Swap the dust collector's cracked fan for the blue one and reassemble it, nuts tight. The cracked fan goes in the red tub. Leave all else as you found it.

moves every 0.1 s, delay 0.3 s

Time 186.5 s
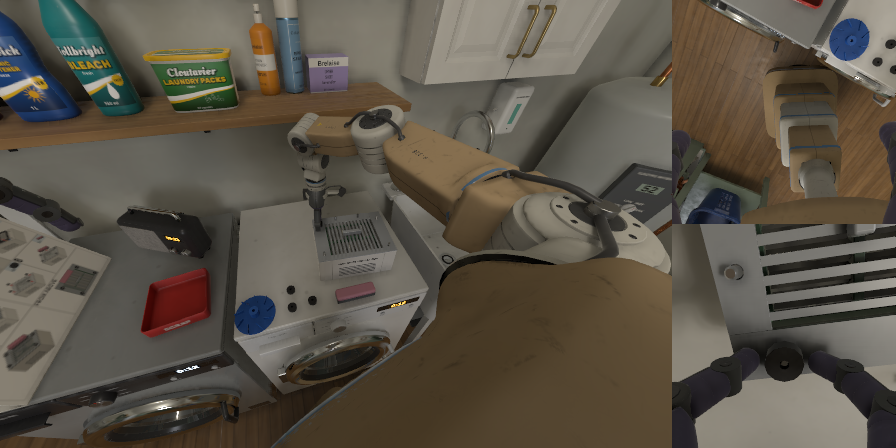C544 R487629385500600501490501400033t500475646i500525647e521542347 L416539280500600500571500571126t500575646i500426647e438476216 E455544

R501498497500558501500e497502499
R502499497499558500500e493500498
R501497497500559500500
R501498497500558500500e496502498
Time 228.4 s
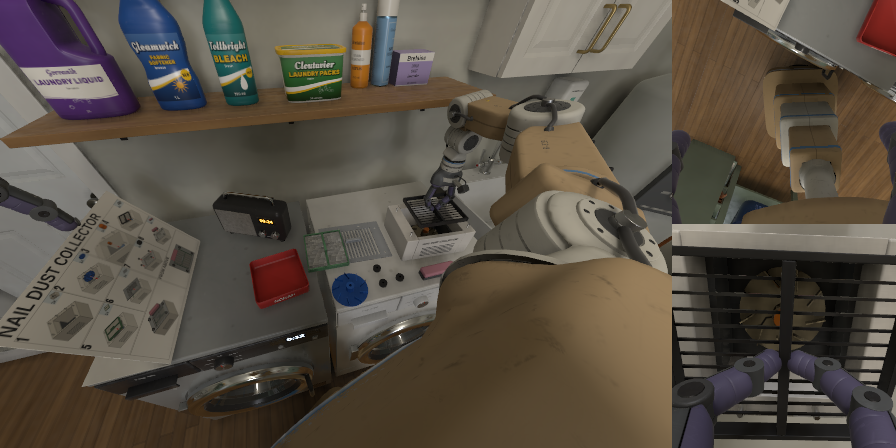C544 R584620394500600500402500482002t500491645i500509646e585537343 L415539280500600500571500571126t500575646i500426647e437477217 E455544

B518534511
B522544514
B523546515
B523544514
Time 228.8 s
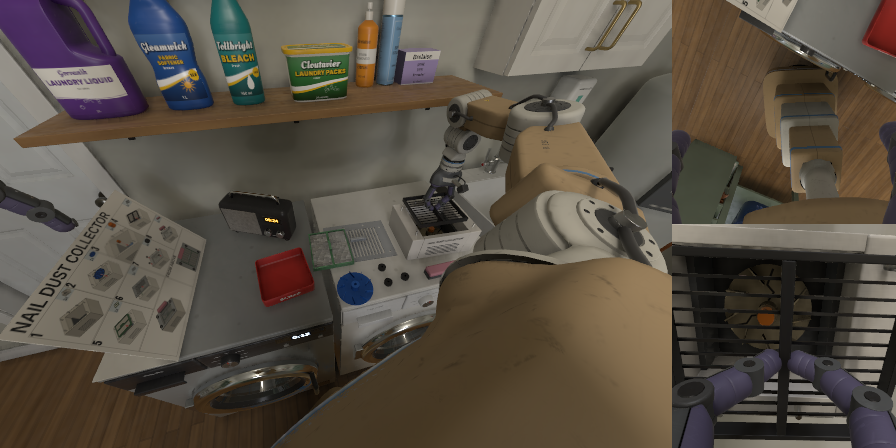C544 R582620394500600500402500482002t500491645i500509646e585537342 L414539279499600500571501571126t500575646i500426647e436477217 E455544

B519536512
B511522507
hold
hold
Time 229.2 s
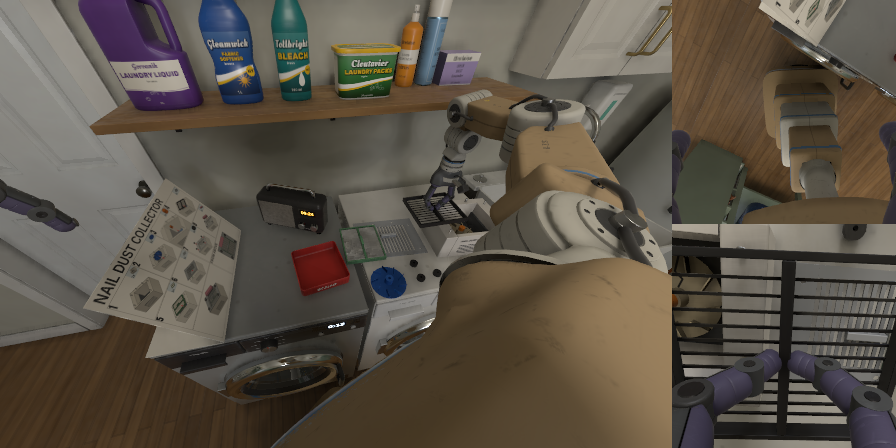C544 R584619395501600500402501482002t500491645i500509646e589537344 L416539280501600500571500571126t500575646i500426647e440477218 E455544

hold
hold
hold
hold
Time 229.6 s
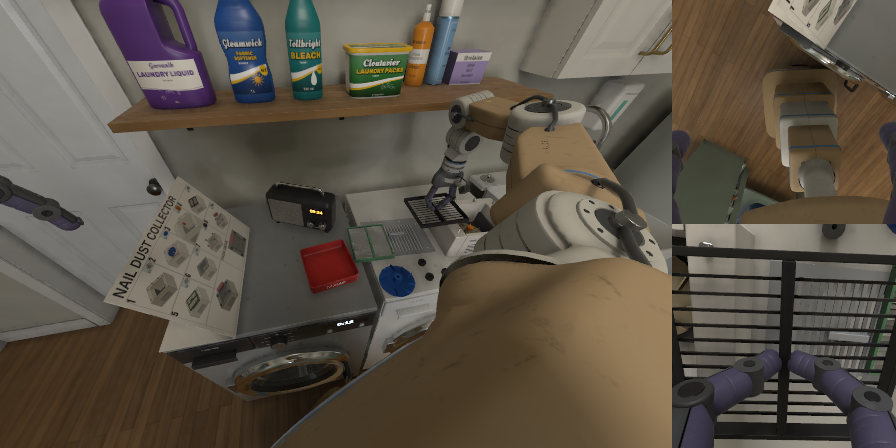C544 R584620394500600500402500482002t500491645i500509646e585537343 L416539280500600500571500571126t500575646i500426647e437476216 E455544

hold
hold
hold
hold
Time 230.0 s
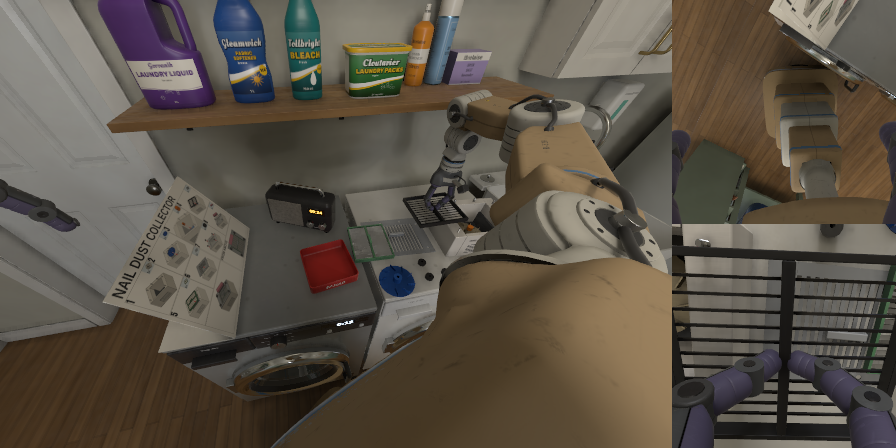C544 R584620394501600500402501482002t500491645i500509646e585537343 L415539280500600500571500571126t500575646i500426647e437477217 E455544

R487498492500495500500
R473500486500489500500
R463501482500486500500
R458503480500485500500
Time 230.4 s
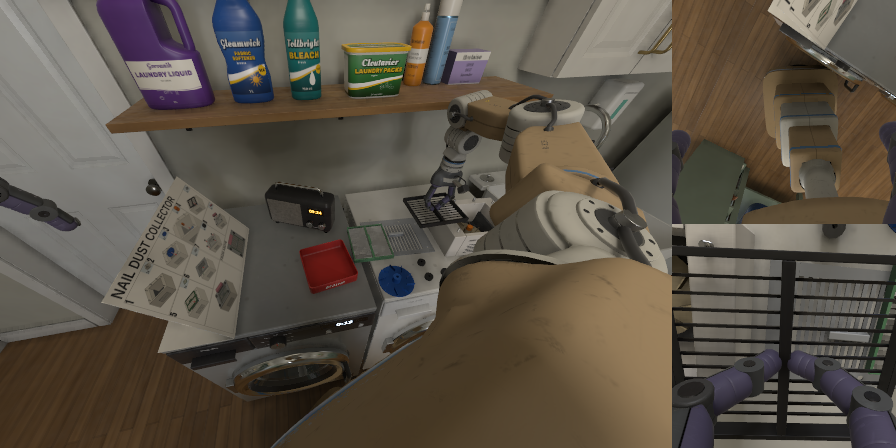C544 R583620394500600500402500481002t500491645i500509646e585537343 L415539280500600500571500571126t500575646i500426647e437477216 E455544

R455504480500484501500
R455504479499484501500
R454504479499485501500
R455504479500485501500
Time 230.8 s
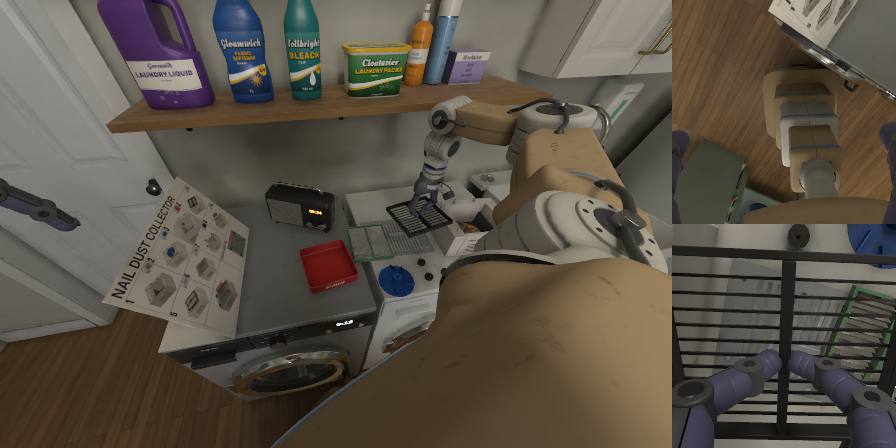C544 R567622387501600501408502461002t500491645i500509646e588538341 L415539280500600500571500571126t500575646i500426647e437477217 E455544

R454504479500485501500
R455505479499485501500e476496511
R455505479499485501500
R455504480500486501500
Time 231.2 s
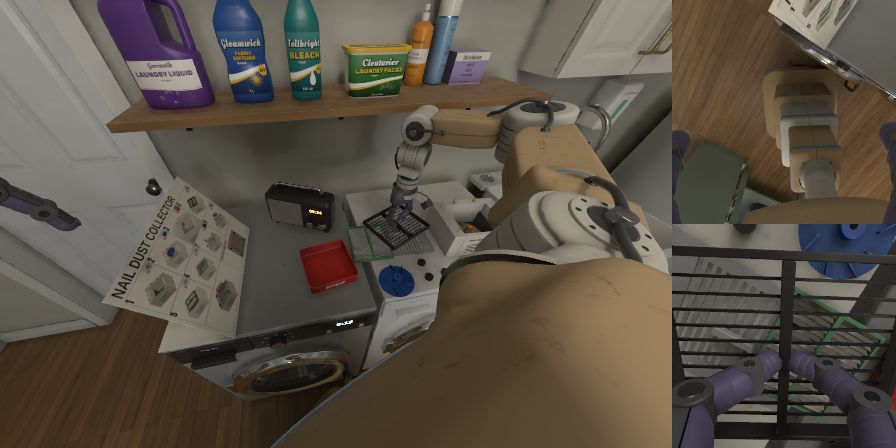C544 R548624379501600501419501441002t500491645i500509646e584538344 L416539280500600500571500571126t500575646i500426647e437477217 E455544

R456505479500486500500
R455505479499485500500
R455505480499485501500
R455506480500485501500
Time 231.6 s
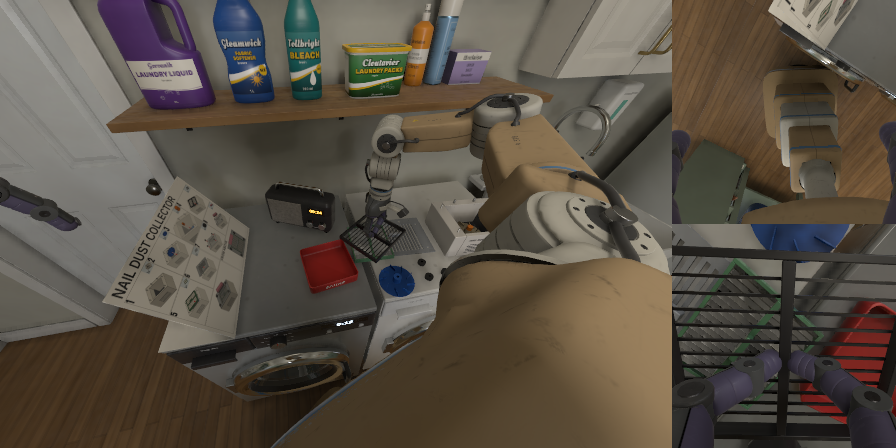C544 R528627371501600501434501425002t500491645i500509646e573537348 L416539280500600500571500571126t500575646i500426647e437477217 E455544

R457506480500486500500e458500505
R457505479500486500500
R456505480500485501500
R455506480500485501500
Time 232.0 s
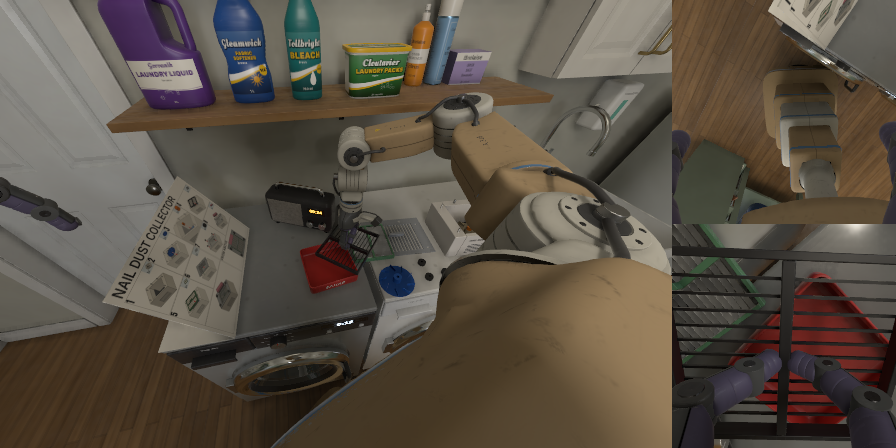C544 R509631363501600500453500412002t500491645i500509646e557538352 L416539280500600500571500571126t500575646i500426647e437477217 E455544

R456506480500486501500
R456507479500485500500
R456507479500485500500
R456507480500485501500
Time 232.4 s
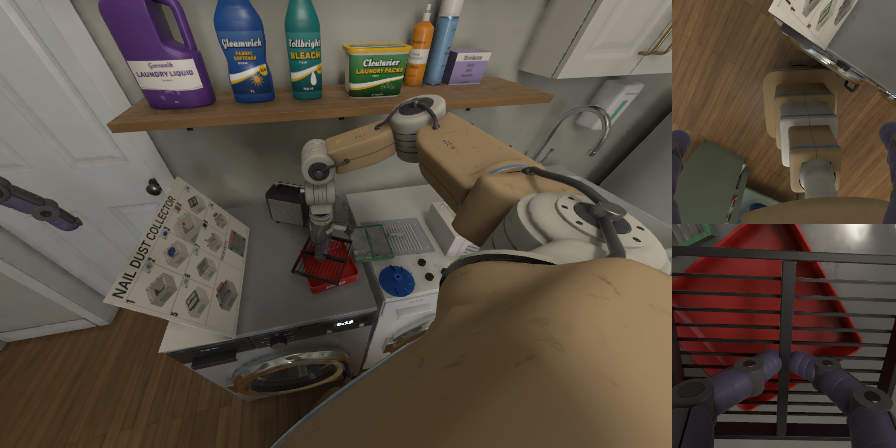C544 R490634355501600500473500404002t500491645i500509646e539539352 L416539280500600500571500571126t500575646i500426647e438477217 E455544

R456508480500484501500
R456510479501484501500
R458511480501484501500
R462514482501484501500
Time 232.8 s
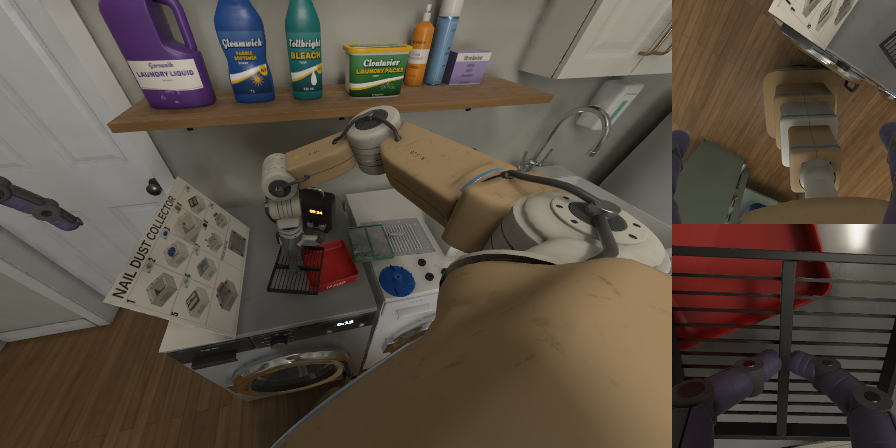C544 R470638347501600499496499400002t500491645i500509646e520542346 L416539280500600500571500571126t500575646i500426647e438477217 E455544

R477520489501490501500
R493525496
R501523500
R502518500
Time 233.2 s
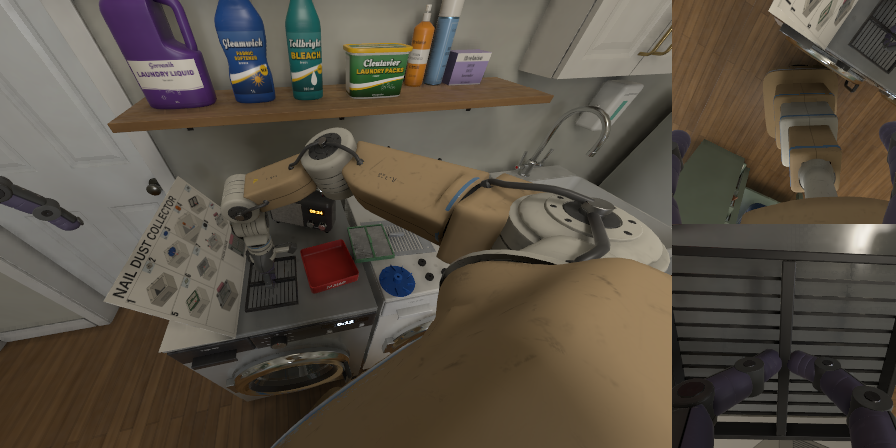C544 R453644339500600499519499402002t500491645i500509646e502547334 L416539280500600500571500571126t500575646i500426647e438477217 E455544

R502513499500500500500
R502510498i500477488
R501504499
hold
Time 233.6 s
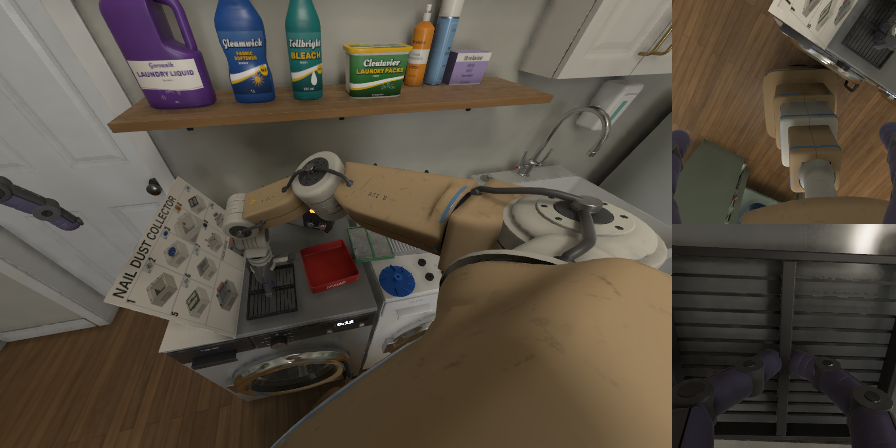C544 R453654339500600499520499402002t500491645i500509646e498554329 L416539280500600500571500571126t500575646i500426647e438477217 E455544

hold
Rt500511495i500482491
Rt500504499i500494498
Rt500499500i500501500
Rt500497500i500503500
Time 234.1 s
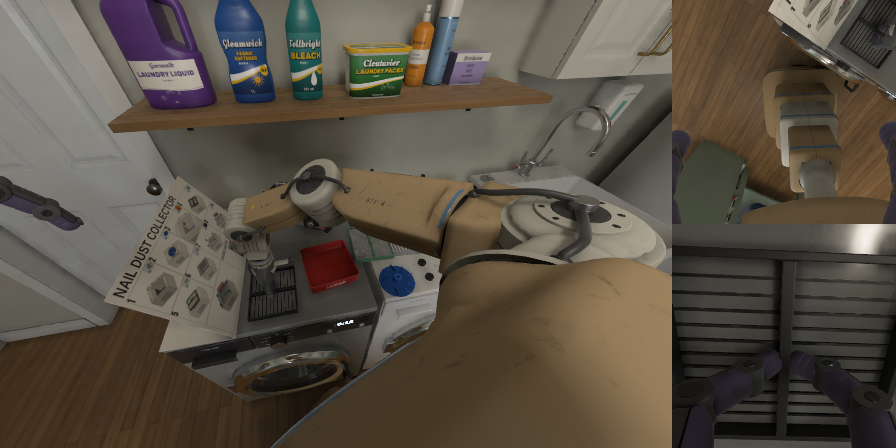C544 R452656339501600499520499402002t500491645i500509646e497557327 L416539280500600500571500571126t500575646i500426647e438477217 E455544

Rt500495500i500505500
Rt500490500i500510500
Rt500488501i500511501
Rt500488501i500511501
Rt500491501i500508501
hold
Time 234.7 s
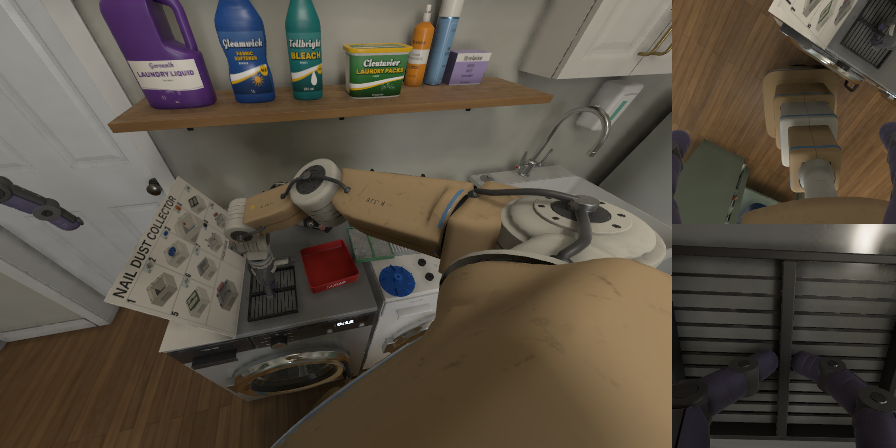C544 R452656339500600499520499402011t500486645i500514646e497557327 L416539280500600500571500571126t500575646i500426647e438477217 E455544

Rt500502500i500496499
Rt500511497i500485495
Rt500517495i500476491
Rt500515495i500479492
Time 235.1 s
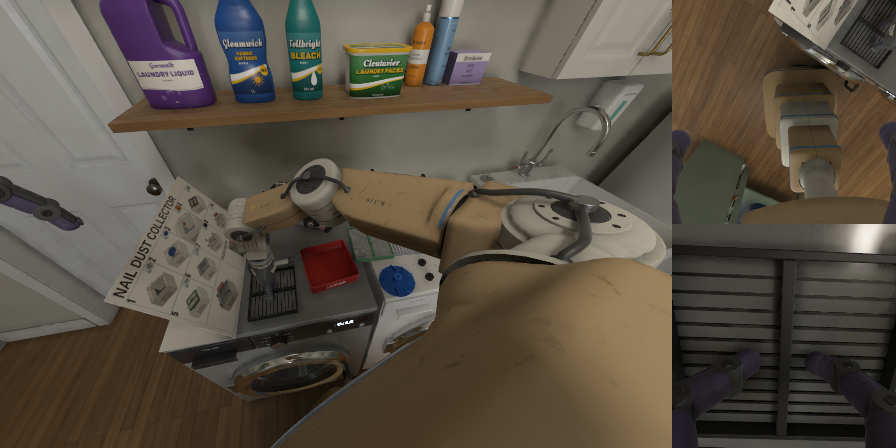C544 R452656339500600500520499402030t500475646i500523646e497556327 L416539280500600500571500571126t500575646i500426647e438477217 E455544

Rt500495503i500509504
Rt500491504i500515506
R502496498t500490504i500517506
R502489499i500508502
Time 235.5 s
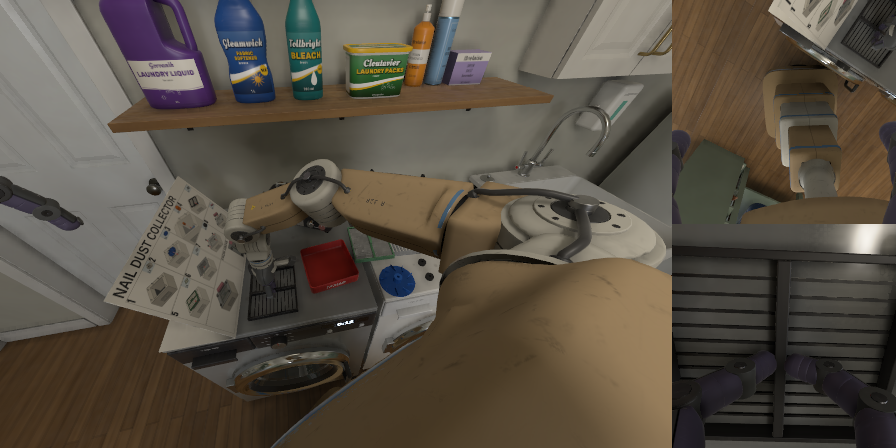C544 R453657339501600499520499402004t500487643i500507641e497557327 L416539280500600500571500571126t500575646i500426647e438477217 E455544

R502481499i500501500
R502476499501500500500t500501499i500498499
R503474498t500502499e504481508
R503475499e504482506
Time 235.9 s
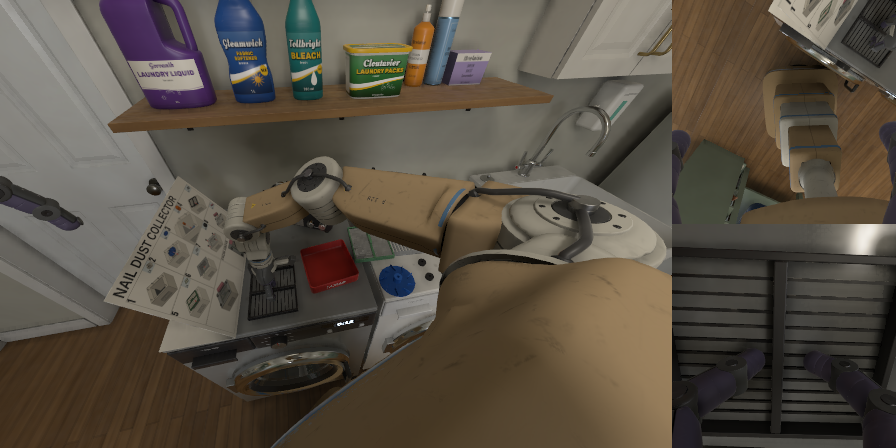C544 R453655339500600500520499402028t500478647i500522647e497555328 L416539280500600500571500571126t500575646i500426647e438477217 E455544

R502479499500500500500t500501500i500499500e502487504
R501487499e501493501
Re499499498
R501498499
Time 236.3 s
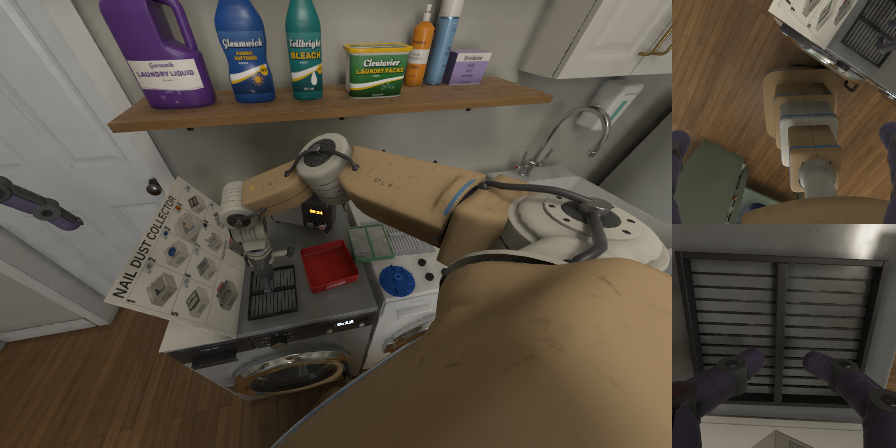C544 R453645339500600501520501402026t500479646i500521647e500547333 L416539280500600500571500571126t500575646i500426647e438477217 E455544

R501498498
hold
B497494498
B491483494
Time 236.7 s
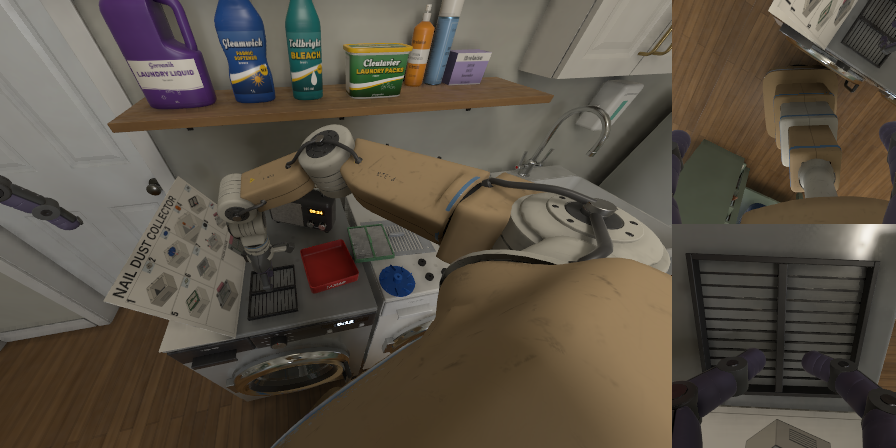C544 R453642339500600501520501402024t500479646i500520647e500545333 L416539280500600500571500571126t500575646i500426647e438477217 E455544

B484471491
B480463488
B477459487
B477459487
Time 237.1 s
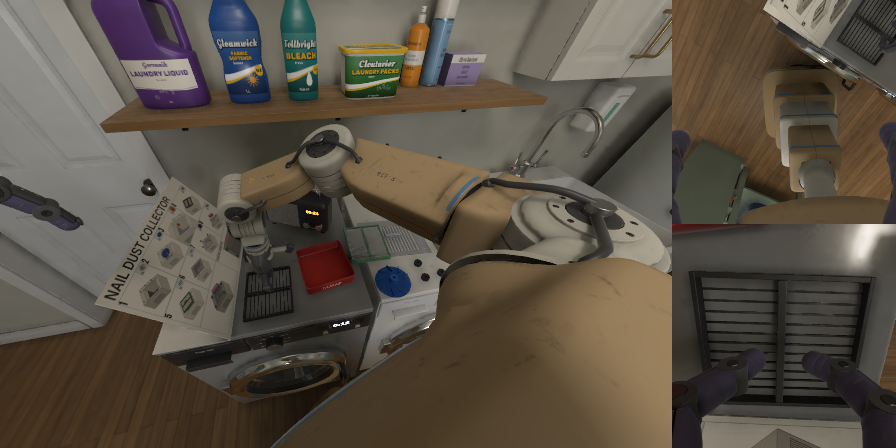C544 R454642339501600501520501402024t500479646i500520647e501545334 L417539280501600500571500571126t500575646i500426647e439476217 E455544

B480464488
R498499498500500500500 B485472490
B490482494
hold
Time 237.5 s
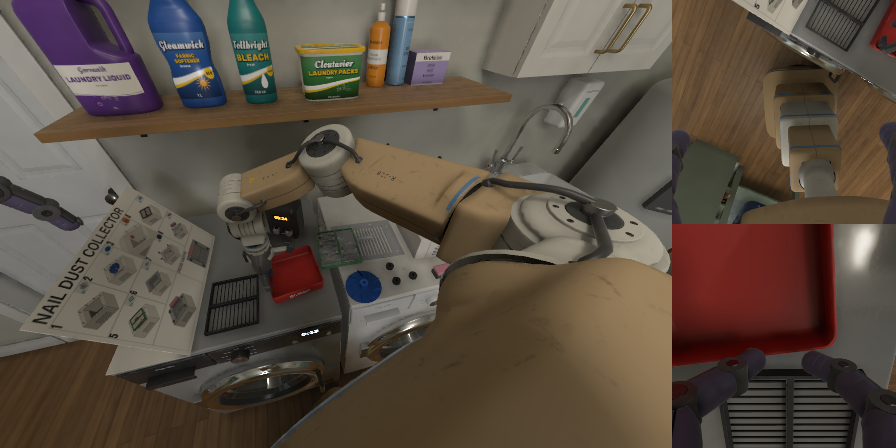C544 R453642339500600500520500402024t500479646i500520647e497545333 L416539280500600500571501571126t500575646i500426647e435476215 E455544

hold
hold
hold
hold
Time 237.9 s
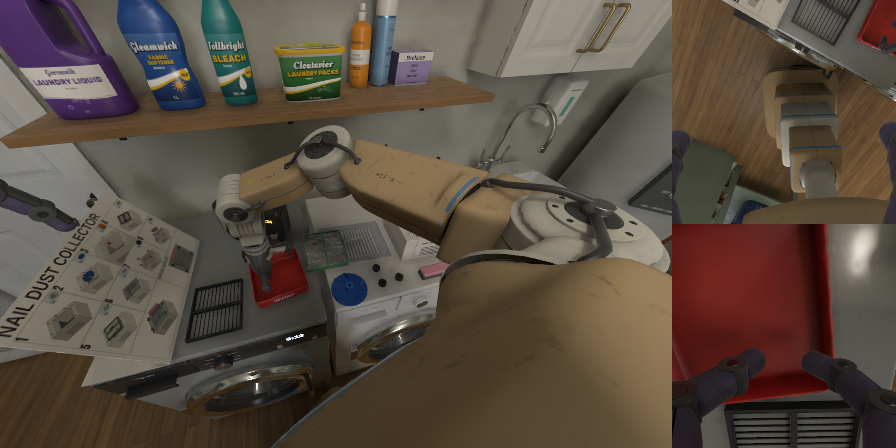C544 R452642339500600500520500402024t500479646i500520647e499545333 L415539280500600500571500571126t500575646i500426647e437477216 E455544

hold
hold
hold
hold
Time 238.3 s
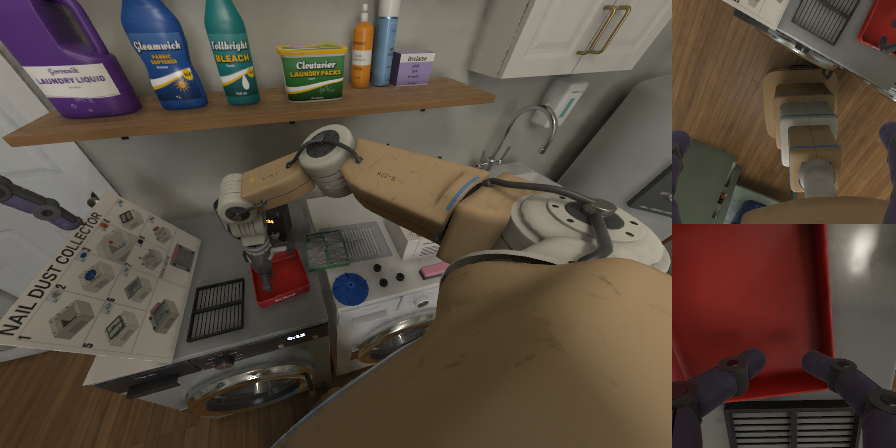C544 R453642339500600500520500402024t500479646i500520647e501545334 L416539280500600500571500571126t500575646i500426647e438477217 E455544

hold
R515496505t500496500i500504500
R531493511
R545490517t500497500
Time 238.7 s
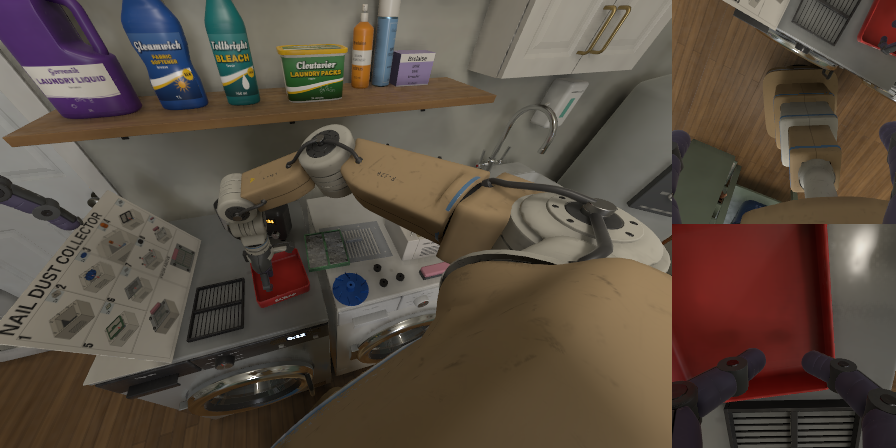C544 R453642339500600500520500402024t500479646i500520647e501545334 L416539280500600500571500571126t500575646i500426647e438477217 E455544

R552488520500499500500
R555486522
R554487521
R555486522
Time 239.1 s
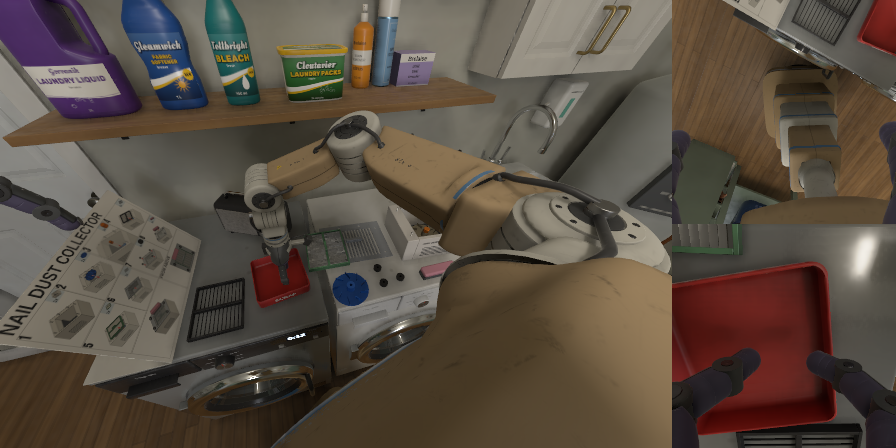C544 R467639345499600501520501402031t500475646i500524647e512543342 L416539280500600500571500571126t500575646i500426647e438477217 E455544

R555486521e549486509
R555486521499499499500e548488505
R553486521
R555486522
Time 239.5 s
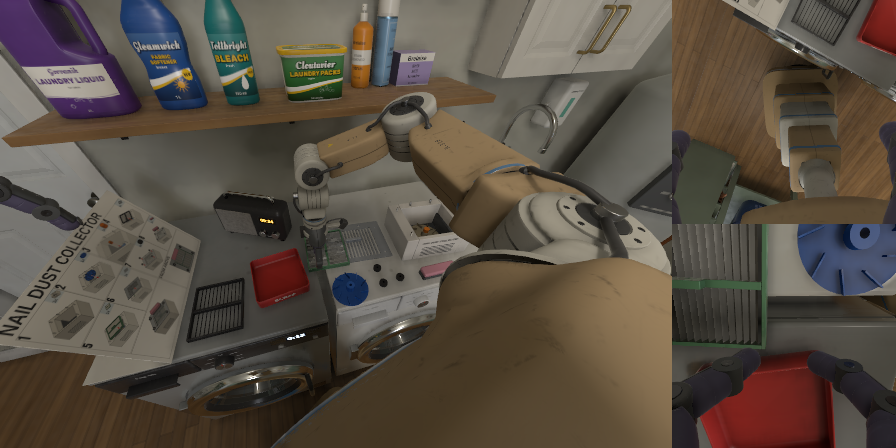C544 R491634355499600501521501402032t500475646i500524647e535538351 L416539280500600500571500571126t500575646i500426647e438477217 E455544

R554487521
R553487521
R554487521501499499500
R553488521
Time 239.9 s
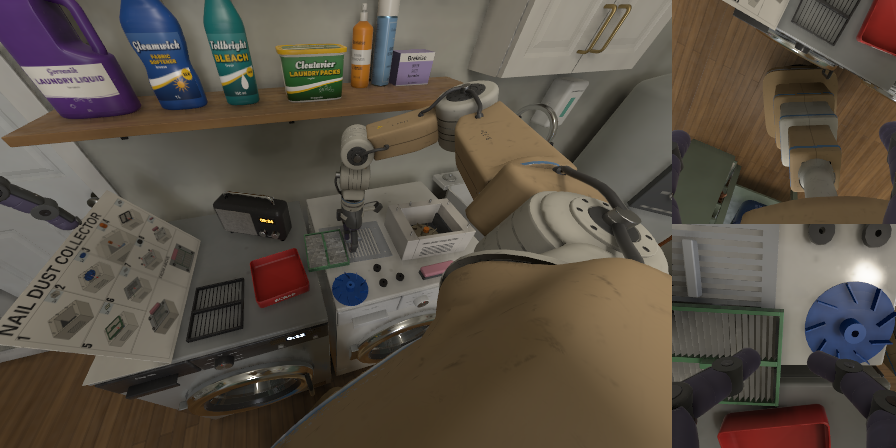C544 R514628365499600500522500402032t500475646i500524647e558534352 L416539280500600500571500571126t500575646i500426647e437477217 E455544

R553488521
R554488521500500499500
R555488522
R554490522
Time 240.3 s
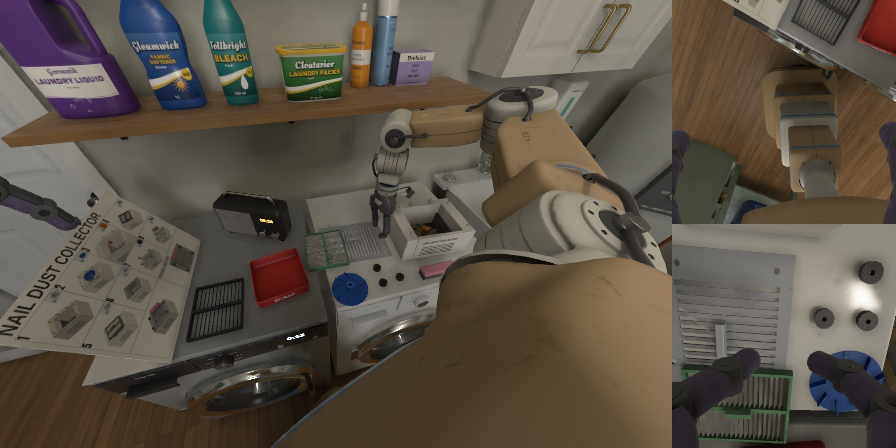C544 R537624375499600500523500403032t500475646i500524647e576534347 L416539280500600500571500571126t500575646i500426647e437477217 E455544

R554490522
R554492522501499499500
R552494521e495496502
R546496518e489494506
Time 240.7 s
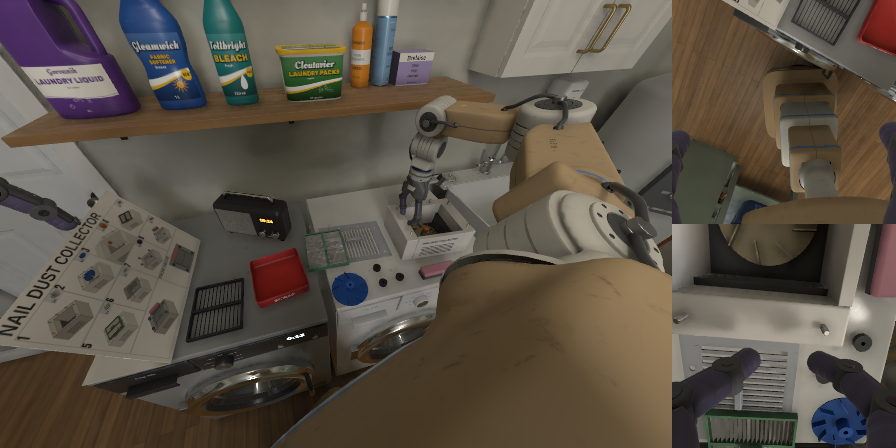C544 R561620384499600499523500403032t500475646i500524647e587536342 L416539280500600500571500571126t500575646i500426647e437477217 E455544

R536497515
R520498509
R506497503
R500497499
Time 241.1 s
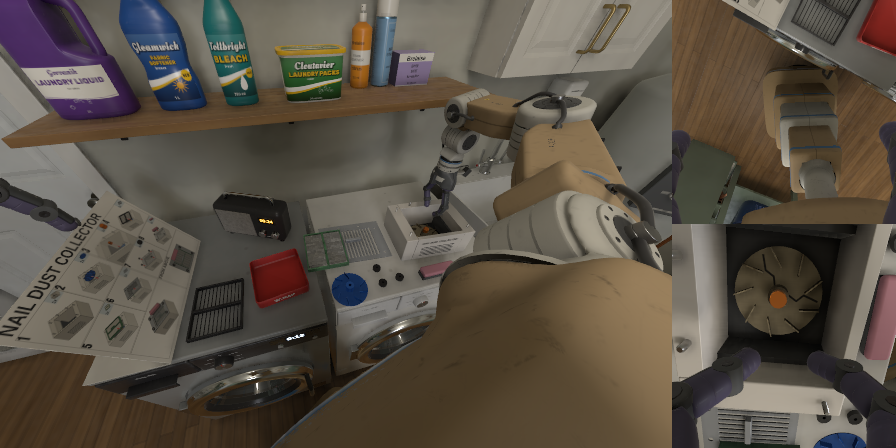C544 R581619393498600499524499403032t500475646i500524647e587535342 L415539280500600500571500571126t500575646i500426647e437477217 E455544

hold
hold
hold
R498510499
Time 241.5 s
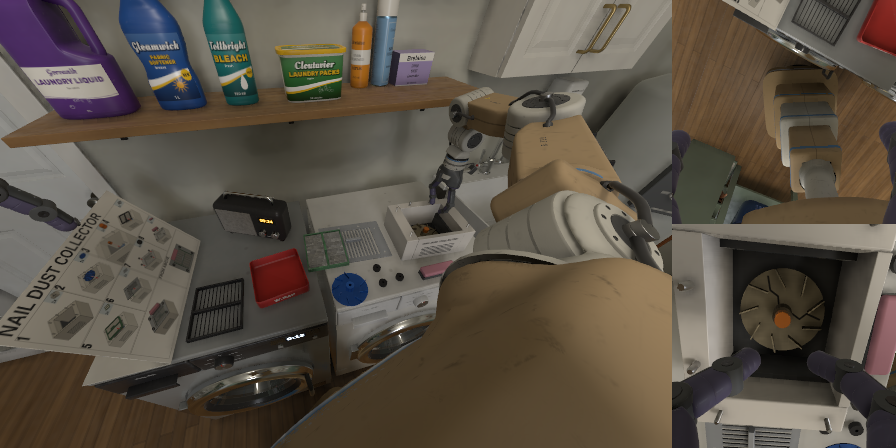C544 R585619395499600500524500403032t500475646i500524647e585535343 L415539280500600500571500571126t500575646i500426647e437477217 E455544

R497521499500500499500
R497525497
R499524497
R500524498e493515504
R500523498
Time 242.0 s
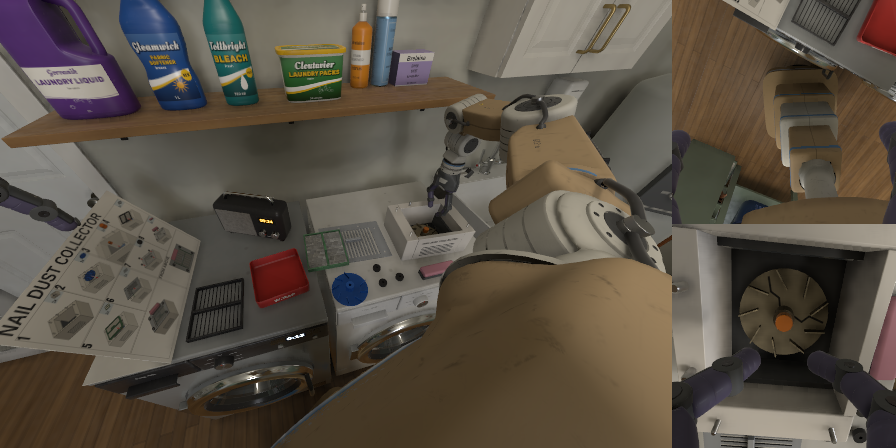C544 R584623395500600500524500403032t500475646i500524647e583537344 L415539280500600500571500571126t500575646i500426647e437477217 E455544

R501524498
R500523498
R499522497
R500518497
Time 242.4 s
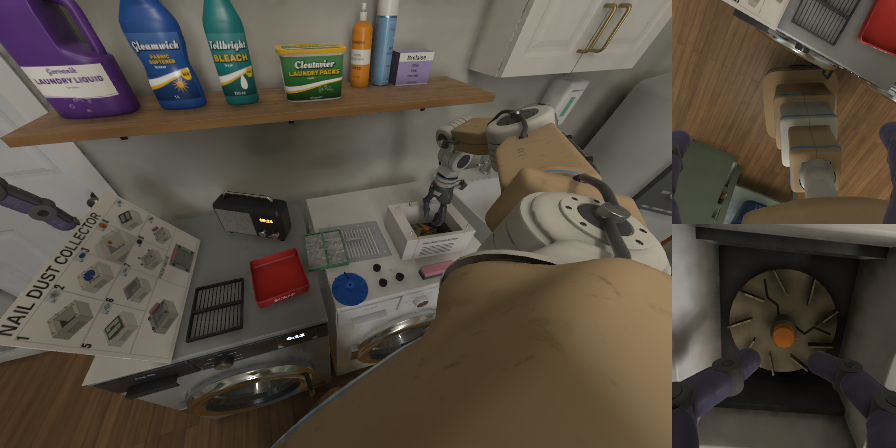C544 R584635395501600499524499403032t500475646i500524647e581542345 L416539280500600500571500571126t500575646i500426647e437477217 E455544

R500510498
hold
hold
hold
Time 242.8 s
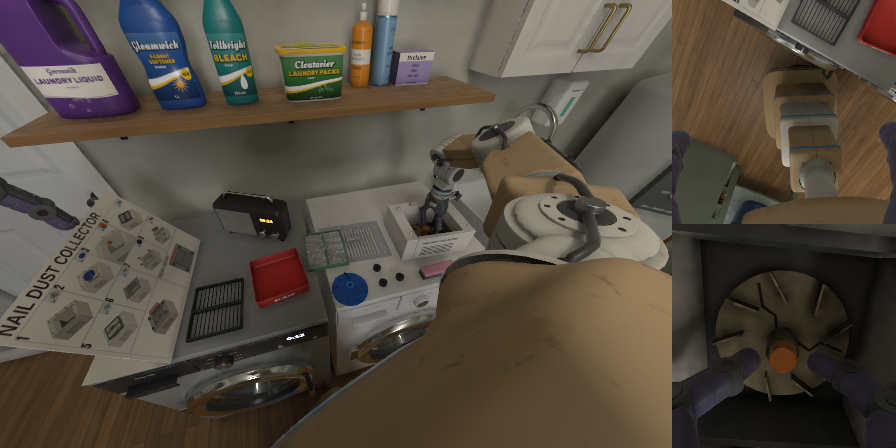C544 R584645395501600499524499403032t500475646i500524647e578547346 L415539280500600500571500571126t500575646i500426647e437477217 E455544

Rt500506500i500495500
hold
Ri500495500
Rt500506500i500495500
Rt500506500i500495500
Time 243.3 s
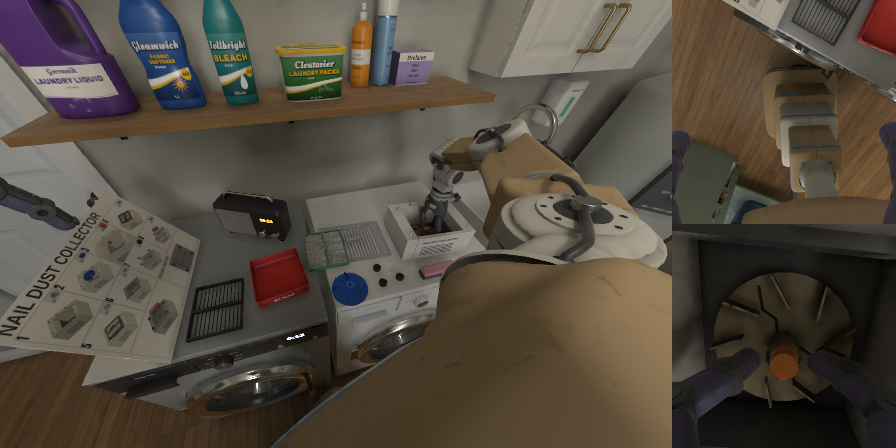C544 R584646395501600500524500403030t500476646i500523647e578547346 L415539280500600500571500571126t500575646i500426647e437477217 E455544

Ri500495500
Rt500502499i500499499
Rt500515493i500480491
Rt500528485i500462478
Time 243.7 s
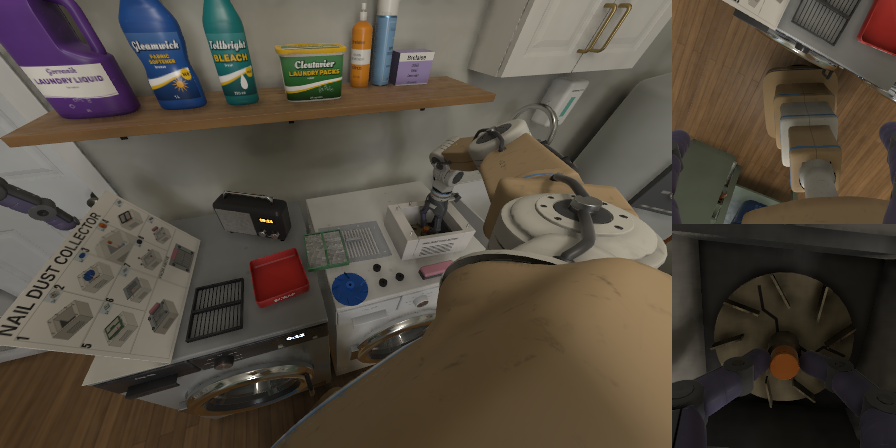C544 R584646395500600500524500403018t500483647i500518647e578547346 L416539280500600500571500571126t500575646i500426647e437477217 E455544

Rt500536477i500453465
Ri500454467
hold
hold
R498496497i500454466
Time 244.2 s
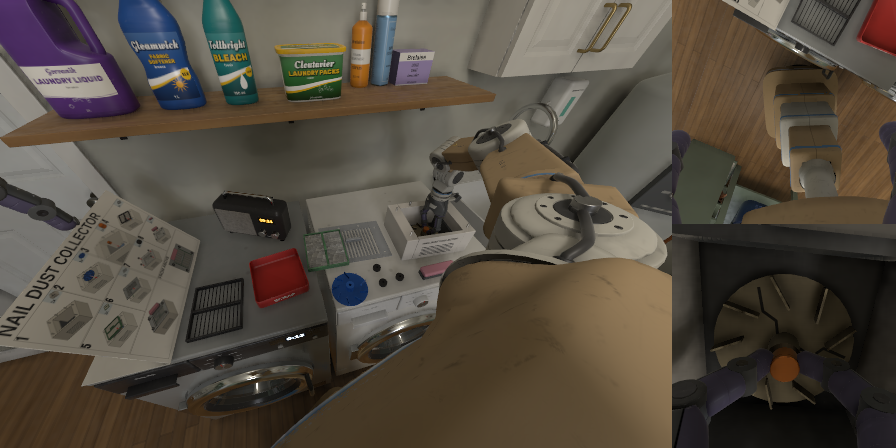C544 R584646395501600500524500403012t500486646i500515646e578547346 L415539280500600500571500571126t500575646i500426647e437477216 E455544

R498494497
R498493497
R498492497
R497491497
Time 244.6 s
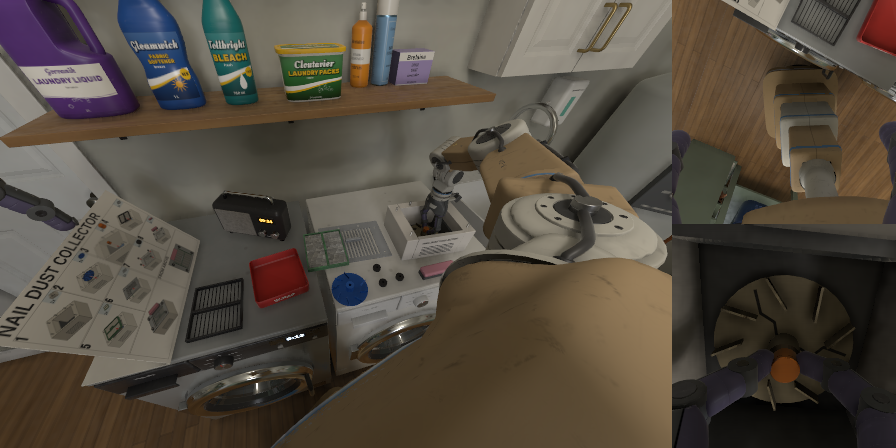C544 R584646395501600500524499403012t500486645i500515646e578547346 L415539279500600500571500571126t500575646i500426647e437476216 E455544

R497492496t500532480
hold
Rt500526484i500460470
Rt500523485
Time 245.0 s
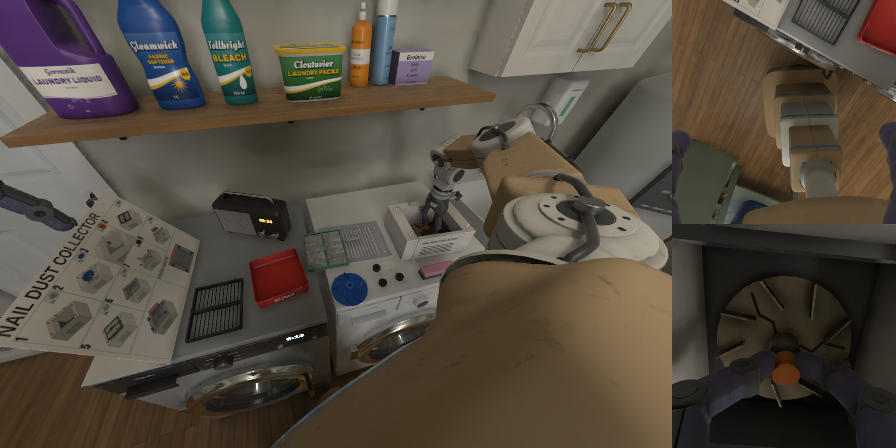C544 R584644395501600500524500403007t500489644i500513645e578546346 L415539279500600500571500571126t500575646i500426647e436476216 E455544

Rt500494505i500504504
Ri500503504
R500497498t500496504i500502503
Rt500501502i500498502
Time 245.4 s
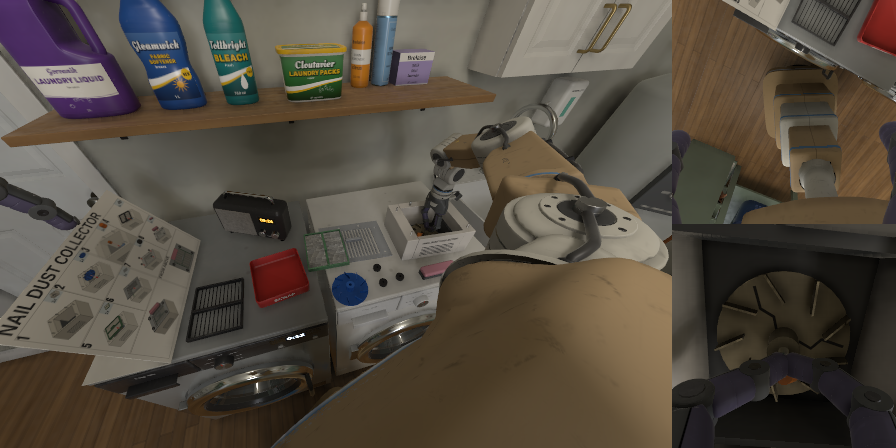C544 R584644395501600500524500403000t500496641i500506642e579546346 L416539280500600500571500571126t500575646i500426647e437477217 E455544

R499492498t500503501i500496501
R500490497t500504500i500496500
R500494497t500512494i500482491
Rt500521488i500470481
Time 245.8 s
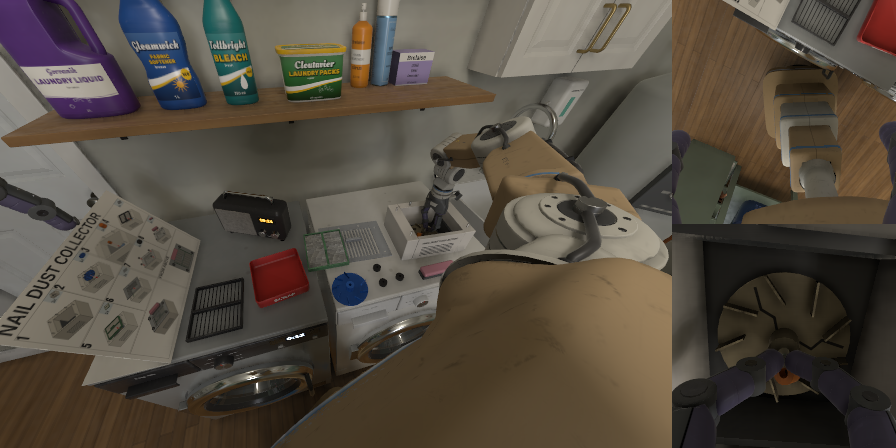C544 R584644395501600500524500403000t500492646i500508647e579546346 L415539280500600500571500571126t500575646i500426647e437477217 E455544

Rt500516492i500477487
R500497498t500509495i500484491
Rt500494499i500501497
R499497497t500481500i500517500
R499496497t500479501i500522501
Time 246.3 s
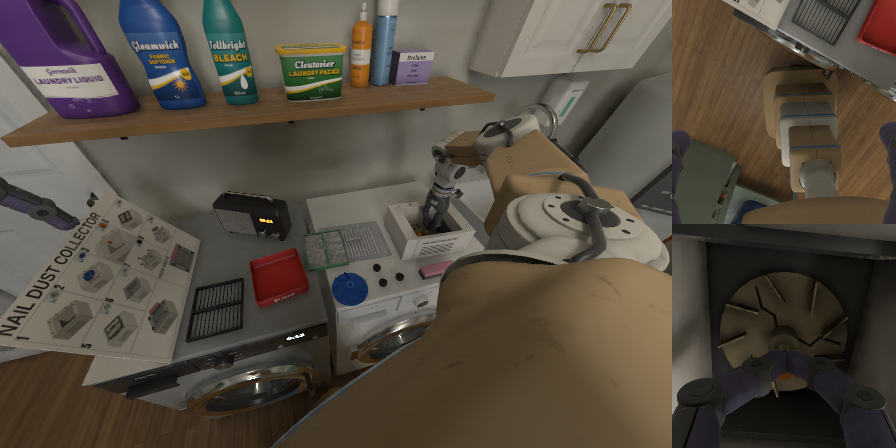C544 R584642395501600500524500403000t500495645i500506646e579545345 L415539280500600500571500571126t500575646i500426647e437477217 E455544

Ri500519502
Ri500510501
Rt500498500i500503500
R500497498
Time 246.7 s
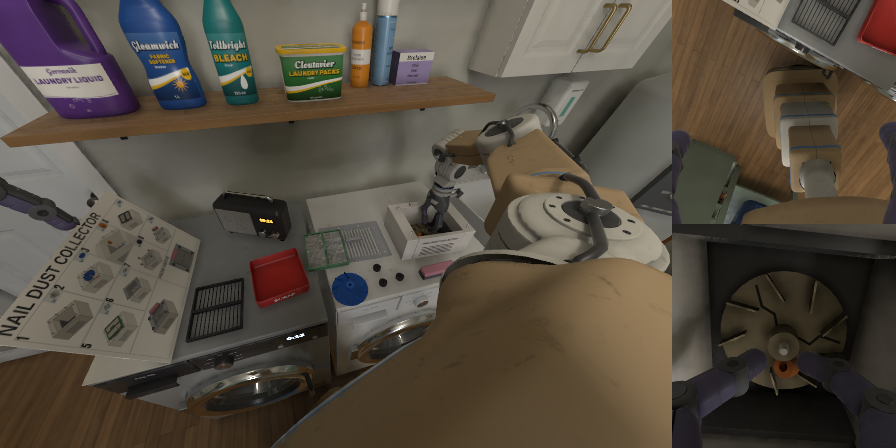C544 R584641395500600500524500403027t500477646i500520646e580545345 L416539280500600500571500571126t500575646i500426647e437477217 E455544

Rt500501500
hold
Rt500501500i500499500
hold
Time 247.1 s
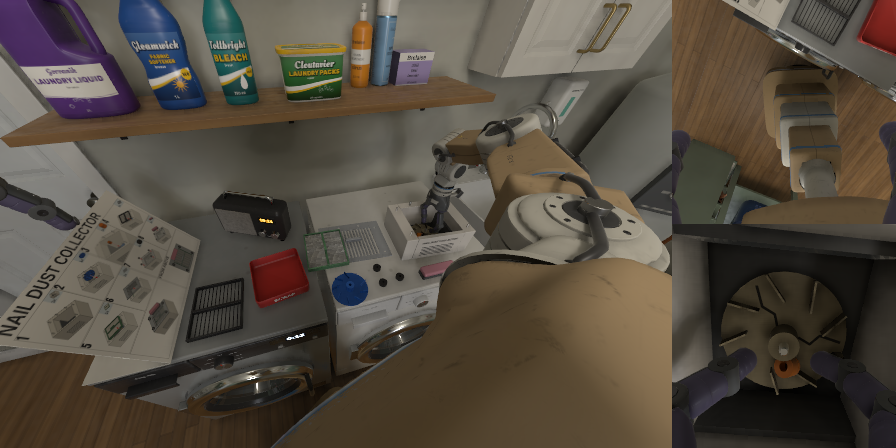C544 R584641395500600500524500403036t500473646i500526647e580545345 L415539280500600500571500571126t500575646i500426647e437477217 E455544

Rt500502500i500497500
R500498497500509500500t500504499i500495499
R500498497500521500500t500501500i500499500
R499498497501532500500
R499498497501541500500t500499500i500501500
R499498497500546500500
